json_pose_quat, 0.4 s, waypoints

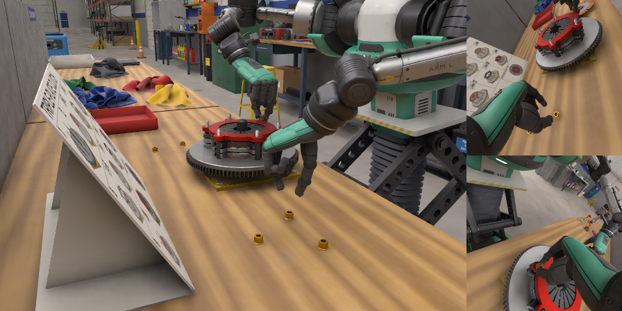R 380 -41 121, 0 1 -100, -48 88 1, 1, tips 17 36 125, 16 58 126, 6 45 63, -10 43 55, -22 41 51. L 468 258 63, 0 -1 -100, -52 86 0, 11, tips 15 -29 125, 15 -66 125, 6 -43 74, -10 -40 66, -22 -39 59. Base. Camera 797 820 342, -35 -88 -32, -93 37 -1
{"right": {"position": [0.380, -0.041, 0.121], "rotation": [0.001, -0.245, 0.969, 0.004], "gripper": 0.001, "thumb": [0.017, 0.036, 0.125], "index": [0.016, 0.058, 0.126], "middle": [0.006, 0.045, 0.063], "ring": [-0.010, 0.043, 0.055], "little": [-0.022, 0.041, 0.051]}, "left": {"position": [0.468, 0.258, 0.063], "rotation": [0.003, 0.268, -0.963, 0.003], "gripper": 0.011, "thumb": [0.015, -0.029, 0.125], "index": [0.015, -0.066, 0.125], "middle": [0.006, -0.043, 0.074], "ring": [-0.010, -0.040, 0.066], "little": [-0.022, -0.039, 0.059]}, "base": [0.000, 0.000, 0.000]}

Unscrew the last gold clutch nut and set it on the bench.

{"right": {"position": [0.378, -0.040, 0.122], "rotation": [0.002, -0.628, 0.779, 0.004], "gripper": 0.000, "thumb": [0.016, 0.051, 0.119], "index": [0.018, 0.044, 0.121], "middle": [0.006, 0.045, 0.062], "ring": [-0.010, 0.044, 0.055], "little": [-0.021, 0.041, 0.051]}, "left": {"gripper": 0.010, "index": [0.015, -0.065, 0.125], "middle": [0.006, -0.043, 0.073], "ring": [-0.010, -0.040, 0.065], "little": [-0.022, -0.040, 0.059]}}
